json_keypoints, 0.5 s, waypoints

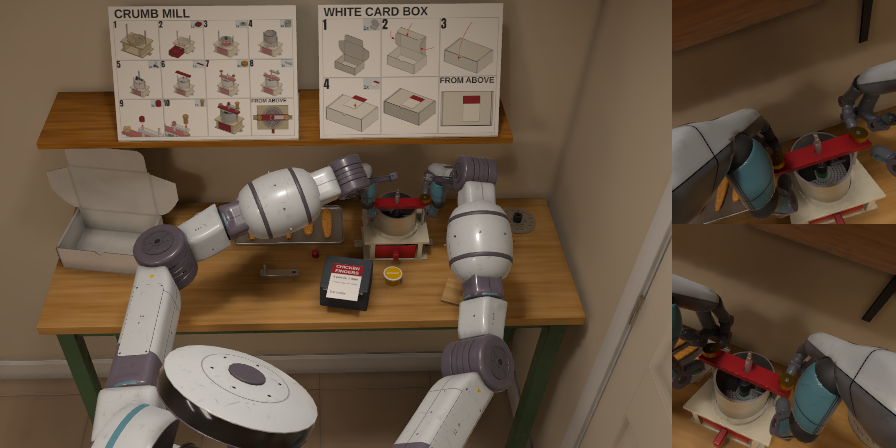R 1047 -98 992, -5 25 -97, 94 35 4, 22, tips 24 30 133, 25 89 136, 9 55 93. L 998 38 993, 15 -22 -96, -90 -43 -4, 22, tips 24 -30 133, 25 -89 136, 9 -55 93. Base. Camera -401 -335 2303, 69 23 -69, 32 -95 1
{"right": {"points": [1053.5, -128.5, 1107.4, 1027.4, -105.3, 990.7, 1066.3, -90.9, 992.3], "thumb": [24.5, 29.9, 133.5], "index": [25.3, 89.3, 135.5], "middle": [8.7, 54.5, 93.4]}, "left": {"points": [980.3, 64.4, 1108.6, 979.2, 28.8, 992.1, 1016.7, 46.9, 993.7], "thumb": [23.9, -29.6, 133.1], "index": [24.8, -88.8, 135.7], "middle": [8.6, -54.5, 92.6]}, "base": [0.0, 0.0, 0.000]}

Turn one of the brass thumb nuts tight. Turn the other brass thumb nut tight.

{"right": {"points": [1080.8, -125.6, 1107.7, 1055.6, -101.6, 991.2, 1093.0, -88.0, 992.7], "thumb": [24.3, 29.8, 133.5], "index": [25.4, 86.7, 135.2], "middle": [8.6, 54.0, 93.2]}, "left": {"points": [1006.1, 67.6, 1108.3, 1006.1, 32.9, 991.7, 1042.1, 50.0, 993.4], "thumb": [24.1, -29.5, 133.1], "index": [24.8, -85.3, 134.7], "middle": [8.6, -54.4, 92.2]}, "base": [-0.2, -0.5, -0.002]}
